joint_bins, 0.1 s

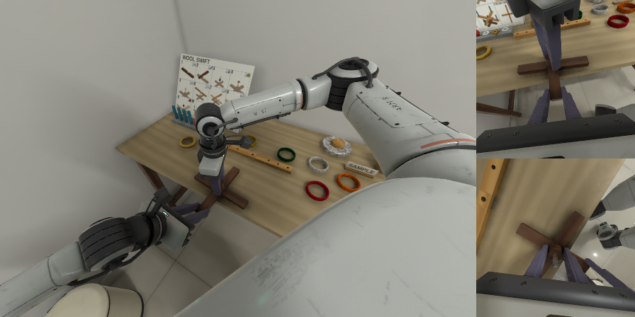R joints 92 37 -103 107 -92 78 -161, 431 -146 34, 0 0 -100, -76 65 0, 41. L joints 56 33 -83 122 -138 56 27, 389 -57 19, 29 -60 -75, -90 -44 0, 29. Torso joints 304. Base. Head -32 47. Camera 138 -42 493, 58 -36 -73, -52 -85 0

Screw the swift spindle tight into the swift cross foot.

128 128 128 128 128 128 128 9 128 128 128 128 128 128 128 42 128 128 128 128 128 128
